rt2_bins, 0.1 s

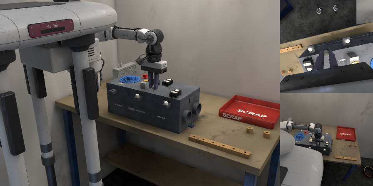R 548 -95 205, -1 1 -100, -8 100 1, 16. Base. Camera -447 -881 670, 70 61 -37, 65 -76 -2

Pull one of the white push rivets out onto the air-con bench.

0 130 110 129 128 128 128 255 128 128 128
